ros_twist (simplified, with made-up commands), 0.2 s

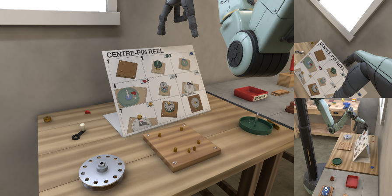R 499 -265 330, 1 0 -100, 100 -4 1, 115, tips 19 -13 147, 30 125 149, 8 126 150, -13 48 80. Base. Camera 122 365 365, 59 -72 -37, -77 -63 1

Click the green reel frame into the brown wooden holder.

twist: {linear: {x: -0.138, y: -0.188, z: -0.066}, angular: {x: 0.01, y: 0.02, z: -0.23}}
gripper: {position: 0.115}
thumb: {thumb_x: 0.000, thumb_y: 0.000, thumb_z: 0.000}
index: {index_x: 0.000, index_y: 0.000, index_z: 0.000}
middle: {middle_x: 0.000, middle_y: 0.000, middle_z: 0.000}
ring: {ring_x: 0.000, ring_y: 0.000, ring_z: 0.000}
cmd_vel: {linear: {x: 0.000, y: 0.000}, angular: {z: 0.00}}
